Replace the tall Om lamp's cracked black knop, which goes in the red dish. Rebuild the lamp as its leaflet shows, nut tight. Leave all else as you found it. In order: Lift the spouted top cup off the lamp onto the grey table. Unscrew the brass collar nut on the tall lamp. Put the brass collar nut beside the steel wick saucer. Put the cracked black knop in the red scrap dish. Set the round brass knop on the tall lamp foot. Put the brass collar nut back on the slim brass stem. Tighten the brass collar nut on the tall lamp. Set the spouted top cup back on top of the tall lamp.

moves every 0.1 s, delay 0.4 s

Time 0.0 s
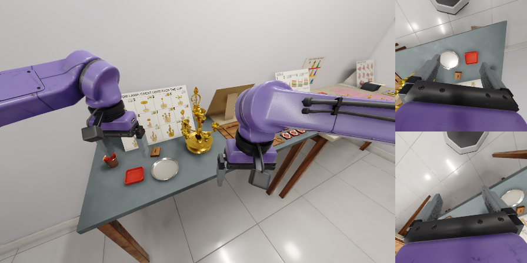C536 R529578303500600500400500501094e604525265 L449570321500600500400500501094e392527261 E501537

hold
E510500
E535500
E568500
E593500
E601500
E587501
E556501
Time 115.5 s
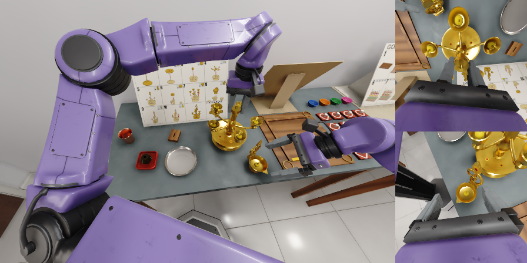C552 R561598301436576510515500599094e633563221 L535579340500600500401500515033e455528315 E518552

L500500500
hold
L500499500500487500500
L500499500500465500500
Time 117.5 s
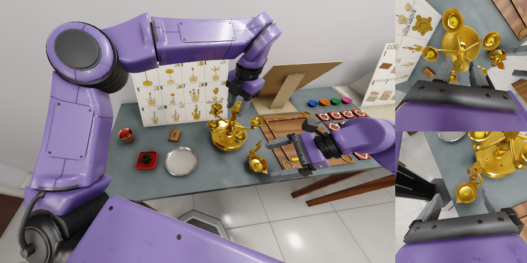C552 R561599301436576510515500599094e633563221 L535579340500600500568500427043e456525312 E518552

L500500500500425500500
L500499500500424500500
L499500500500424500500
L499500500500424500500
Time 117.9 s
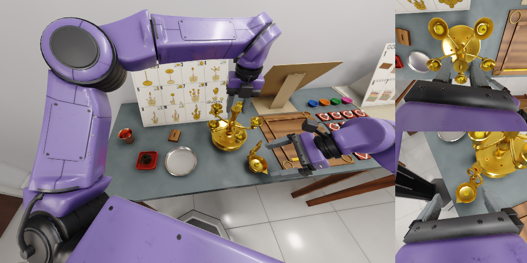C552 R561599301436576510515500599094e633563221 L535579340500600500600500501043e456524311 E518552

L500500500500425500500
L500500500500425500500e505493491
L500500500500438500500
L500500499500460500500
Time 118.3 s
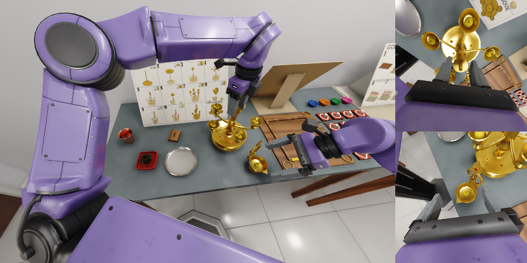C552 R561599301436576510515500599094e633563221 L535579340500600500566500575043e457522309 E518552

L500499500500480500500
hold
hold
hold
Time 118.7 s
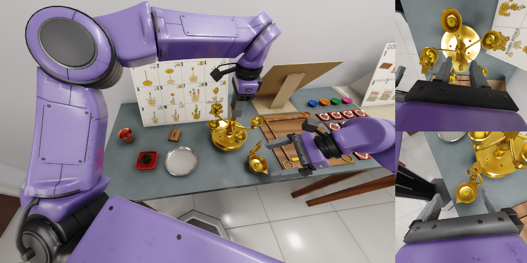C552 R561599301436576510515500599094e633563221 L535579340500600500495500600043e458520307 E518552

hold
R499504505 L500500499500500500460
R498507510 L500500499500504500460
R497509512 L500501500500524500460
R498508511 L500501501500546500500
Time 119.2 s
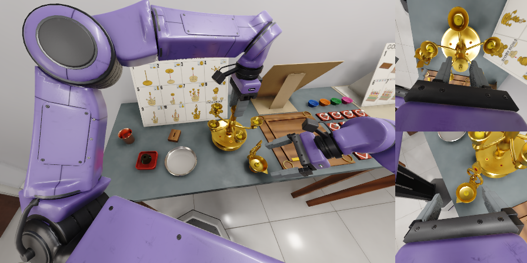C552 R561598301436576510515500599094e633563221 L535579340500600500484500599043e458519306 E518552

R498506507 L499501500500563500500
L500500500500571500467
L500500501500574500500
L500500501500575500500
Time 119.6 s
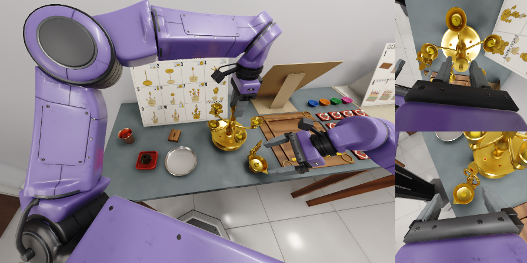C552 R560600304436576510515500599094e633563223 L535579340500600500497500600040e458520306 E518552

L500500501500575500500
L500500501500575500500
L500500501500575500500
L500500501500575500500
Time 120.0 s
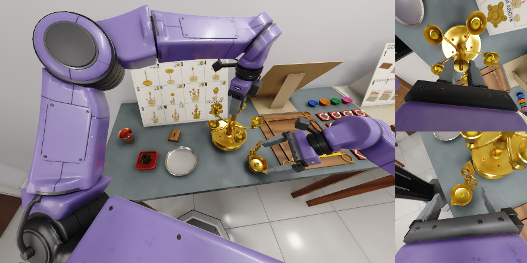C552 R560602305436576510515500599094e633563225 L535579340500600500568500574033e457522309 E518552

L500500501500575500500e499502503
L500500501500576500500
L500500501500576500500
L500500501500576500500
